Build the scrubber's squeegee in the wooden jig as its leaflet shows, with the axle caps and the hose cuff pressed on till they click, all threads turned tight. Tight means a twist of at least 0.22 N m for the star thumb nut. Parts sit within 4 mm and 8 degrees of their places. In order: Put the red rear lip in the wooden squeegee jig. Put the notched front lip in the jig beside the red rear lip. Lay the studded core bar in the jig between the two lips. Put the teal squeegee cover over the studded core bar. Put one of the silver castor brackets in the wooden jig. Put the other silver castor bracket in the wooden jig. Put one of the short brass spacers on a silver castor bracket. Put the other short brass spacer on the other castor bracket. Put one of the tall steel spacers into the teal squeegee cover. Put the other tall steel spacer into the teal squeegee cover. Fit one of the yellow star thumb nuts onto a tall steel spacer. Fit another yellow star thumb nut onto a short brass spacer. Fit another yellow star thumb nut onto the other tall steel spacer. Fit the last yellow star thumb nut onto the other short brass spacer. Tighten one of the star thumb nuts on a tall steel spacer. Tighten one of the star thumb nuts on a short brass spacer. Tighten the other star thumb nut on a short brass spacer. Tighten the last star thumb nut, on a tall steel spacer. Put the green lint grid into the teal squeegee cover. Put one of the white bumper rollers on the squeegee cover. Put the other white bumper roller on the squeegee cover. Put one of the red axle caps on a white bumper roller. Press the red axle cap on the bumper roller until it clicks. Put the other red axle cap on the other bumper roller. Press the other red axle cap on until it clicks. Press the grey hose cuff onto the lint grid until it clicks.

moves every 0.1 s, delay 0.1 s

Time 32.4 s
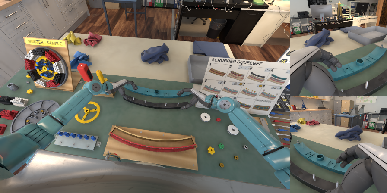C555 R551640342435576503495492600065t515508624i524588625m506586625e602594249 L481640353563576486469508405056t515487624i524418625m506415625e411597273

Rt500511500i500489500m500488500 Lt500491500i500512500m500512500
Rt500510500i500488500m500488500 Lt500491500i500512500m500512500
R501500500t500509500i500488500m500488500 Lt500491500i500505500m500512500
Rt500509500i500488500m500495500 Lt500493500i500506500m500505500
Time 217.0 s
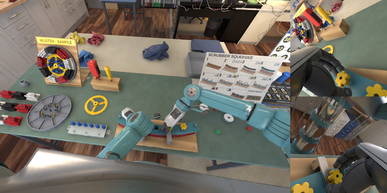C555 R531647304497600498420497440038t515521624i524573625m507573625e598574278 L482647313498600503565503424038t515480625i524426625m506427625e447612242

Rt500512500i500488500m500489500 Lt500488500i500511500m500512500
R501500499t501502500i500499500m499500500 L500500499t500493500i500508500m500507500
R502500499t501508498i499498499m499498499 L500500498t501495499i499501500m500501499
Rt502518495i499494498m499493497 L500500498t501488496i499503498m500503497
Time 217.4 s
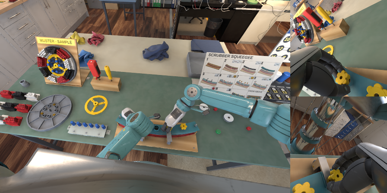C555 R532647304497600498420497440026t515527624i524567625m506569625e598574278 L482647313498600503565503424024t515473625i524433626m506434626e447612242

R501500500500502500500t502522492i499490497m500490496 L500500498500502501500t502483495i498507498m500506497
R500500499500518500500t501513496i499495498m500493497 L499500499500518501500t502486496i499508498
R499501498500539500500t501514496i499495499m500489497 L498500501500539500500t502486495i499511497m500507498e448499505
R499501498500548500500t501515496i499494499 L498500501500548499500t501484495i499512497m500507498e433494513
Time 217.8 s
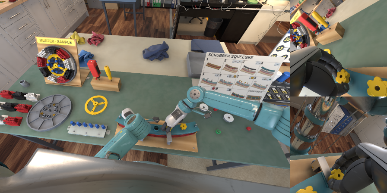C555 R532647304497600499407497464020t516531623i524564624m506568625e604574273 L481647313498600503542504409020t516469624i524432625m506436624e436612242

R499501499500547500500t501518494i499493498m500488496 L499500502500547499500i498512497
R498501499500546500500t501521493i499492498m500487495e519509468 L499500502499546500500t501482494i498513496m500507498
R498501498500545501500t501522492m500486495e510528457 L500500502499546500500t502479493i498514496m500507497
R498501499500545501500e500539451 L500500502500546499500t502478492i498515496m500508497
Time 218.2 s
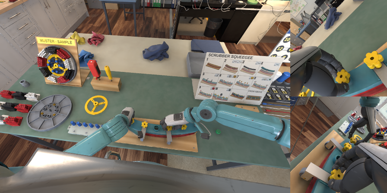C555 R531647303497600501405497530019t515531624i524562624m506567625e612578259 L481647314500600503475503403019t515469624i524433625m506437624e411605250

R498501499500548500500t502522492 L501500501500548499500
R497501500500551500500 L501501501499550500500t503481494i498513497m500506498
R498501501501552500500 L501501501499550500500t503485496i498510498m500504499
R498501502501551500500 L501501501499549499500t504482494i498512497m500505498
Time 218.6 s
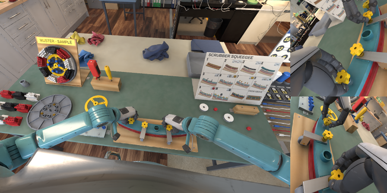C555 R530647303498600502448497585019t514531624i524562624m506568625e605595241 L481647314502600503417503445019t514469624i525433625m506437624e396590268

R499501502501550499500 L501501502499548499500t504479493i497513496m499507498
R499501503500549499500 L501501502499547500500t504477491i497514495m499507497
R500501503500549499500 L502501501499548501500
R500501503500552499500e436518494 L502501501499551500500t503478492
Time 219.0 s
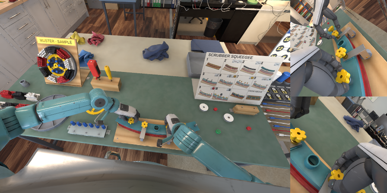C555 R530647304500600503516497599019t515531624i524562624m506567625e582608232 L481647315503600500401503511018t516469624i523432625m505438624e398580285

R501501503500554499500 L503501500499554500500
R501501503500555499500 L504501500499555500500
R501500501500545499500t502513496i499496499m500492497 L503500499499545500500t501488497i499509498m500504499
R502500500500523499500t500501500i500499500m500499500 L502499498499524501500t500499500i500501500m500501500
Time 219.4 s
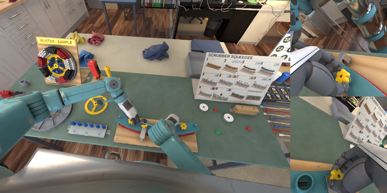C555 R530647305502600503579497561019t515531624i524562625m506567625e556611233 L482647315503600497433504575019t516469624i523432625m505438624e414580296

Rt500499500i500501500m500501500 L501499497500508501500t500501500i500499500m500499500
R503500499499501500500t500499500i500502500m500502500 L500500496t500501500i500498500m500498500
Rt500499500i500503500m500503500 Lt500501500i500498500m500497500
Rt499499500i500504500m500503500 Lt500502500i500498500m500497500
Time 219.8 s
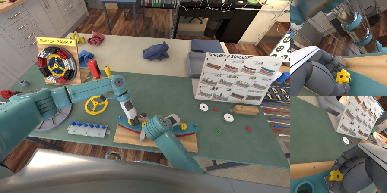C555 R531647305503600502583497556025t516527624i524564625m506569625e554611233 L482647314503600498439504579023t516471624i524430625m505436624e415580297

Rt499495499i500507500m500504500 Lt500507500i500496500m501492501
Rt499494500i499507501m500502500 Lt499508500i500498500m501491501
Rt499494500 Li501500500
R500500500500490500500t499498500e515501499 L500500500500490500500t500502500i500501500m501498500
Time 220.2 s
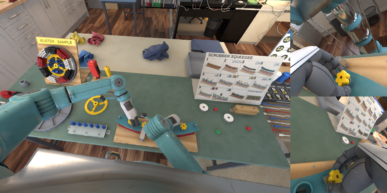C555 R531647305503600502583497556036t515521624i524572625m506572625e554611234 L482647314502600497439504579037t515479624i524427626m506427625e415580297

R500500500500469500500 L500500500500469500500
R500500499500453500500t500501500 L499500500500453500500m500501500
R499500498500446500500e566492495 L498500500500447500500
R499500498500445501500 L499500500500445500500e466505466
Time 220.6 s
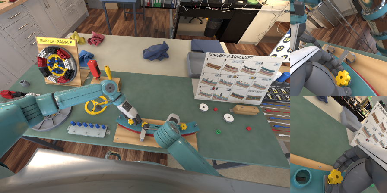C555 R531647305502600503537496593036t515521624i523572626m506572625e575610232 L482647314502600499405503532036t515479624i524428626m506428625e402581288

R500500499500445501500 L501499499500446499500e477521454
R500500499500446501500 L501499499501447499500e490533445
R501499499500447501500 L499500499501447500500
R501499499500448501500 L499500500501447500500
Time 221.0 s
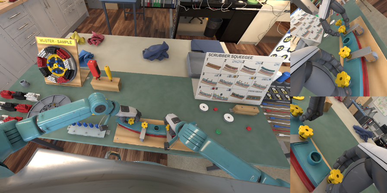C555 R530647304500600503460497592036t515521624i523572626m506572625e600599238 L482647314502600501410502457036t515479624i524428626m506428625e397591268

R501500500499448501500 L499500501501447500500e528537447
R501500500499449501500 L499500500501448500500
R502499501499452501500 L499500499501450500500
R502499502499454501500 L499500499501452501500
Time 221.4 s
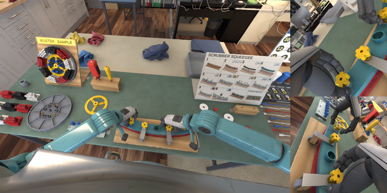C555 R531647304498600501409498541036t515521624i523572626m506572625e611583255 L482647314502600502463503407036t515479624i524428626m506428625e412606248

R502499503499454501500 L500500499501453501500e556519473
R500499502500453501500 L500500499500453501500e547511494
R499499501500451501500 L501500499500451501500e543506511
R499499501499448501500 L501500500500448501500e552504511
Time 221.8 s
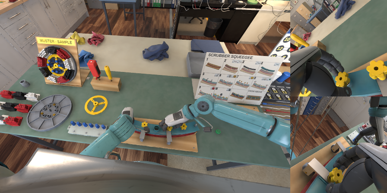C555 R531647304497600500404497474036t515521624i523572626m506572625e605578269 L481647314500600503531503405036t515479624i524428626m506428625e432611243

R500499501499458500500t500505500i500494500m500495500 L501500499500458501500t500495500i500506500m500505500
R500499500499479500500t500511500m500489500 L501499498500478501500t500489500i500511500m500511500
R501499499i500494500m500493500 L501499497t500497500i500502500m500501500
Rt500501500i500499500m500500499 L500500498t501491498i500502499m500501499
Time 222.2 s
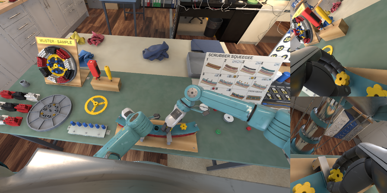C555 R532647304497600498420496440025t515527625i524567626m507567626e598577276 L481647313498600503565503424027t515475625i524433626m506433626e445612244

R502500500t501507498i500495499m500495498 L500501498t502484495i499506497m500504497
Rt502517494i499491497m499490496 Lt502482494i499509497m500507497
R501500500500512500500t502520493i499489496m499487495 L499500500500512500500t502480494i498512497m500509497
R500501499500533500500t501520493i498490497m500486495 L498500501500533500500i498513496m500509497e457499502
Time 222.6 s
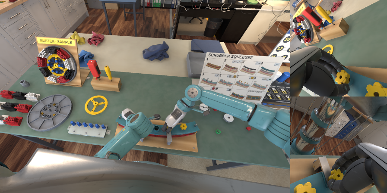C555 R532647304497600498416496445019t516531623i524563625m506567625e599577274 L481647313498600503560503420021t516470623i524433625m506435624e442612243

R499501499501548499500t500512496i499495499m500489496 L498500501500548500500t501481494i498514496
R499501498500552499500t501515495i499494498m500488495 L498500501500552500500t502479493i498515496
R499501499500551500500t501519493i499492497m499486494e521511462 L499500502500551500500e436481520
R499501499500548501500t502520493m500485494 L499500502500549500500t501479493i498517495m500507498
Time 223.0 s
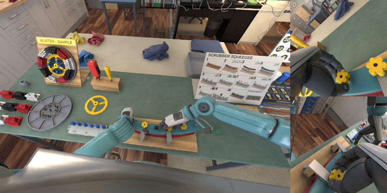C555 R531647303498600500401498513019t515531623i524562624m506567625e611579261 L481647313500600504493504400019t516470623i524433625m506438623e417608248

R499501499501547501500e503524461 L500500502500547500500
R498501499500548500500i498493498 L500500502499548500500
R498500500500550500500 L501501501499551499500
R498500501501551500500 L501501501499551499500t504478492
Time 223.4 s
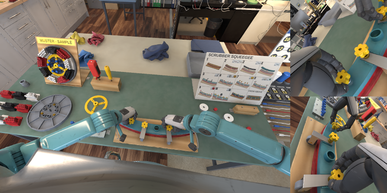C555 R530647303498600502432498574019t515531623i524562624m507567625e608591245 L481647314502600503429503430018t513470623i525434625m506438624e398594263

R499500501501551500500 L500501501499550500500
R499500502501551500500 L500501502499548500500
R499500502501549500500 L500501502499547500500
R500500502501550500500 L501501502499548500500
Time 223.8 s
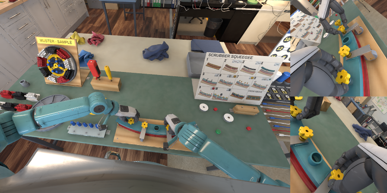C555 R530647304500600503498497600019t516531623i524562624m507567625e588606233 L481647314503600501400503493018t514469623i525434625m507438624e395581282

R500500503500552499500e435518493 L501501502499551500500
R500500503500554499500 L502501501499554500500
R501500503500554499500 L502501501500555500500
R501500501500544500500t500512496i499496499m499492497e449500510 L502500500500545500500t502488497i498509498m500504499
